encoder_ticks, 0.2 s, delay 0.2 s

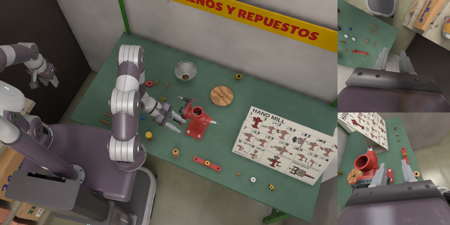R joints -5 51 18 123 101 -54 -161, 274 -347 209, -21 -81 -54, -96 28 -6, 42. L joints 6 -4 14 129 0 40 -6, 313 216 381, 0 0 -100, 0 100 0, 34. Torso joints 817. Base. Camera -232 -443 1515, 39 11 -91, 18 -98 -4
1991,2630,2258,3446,3198,1435,212,42,2115,1999,2213,3520,2047,2507,1982,34,817,0,0,2048

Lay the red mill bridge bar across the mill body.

2312,2526,2291,3518,2847,1611,172,42,2114,1999,2213,3520,2045,2507,1983,34,817,0,0,2048
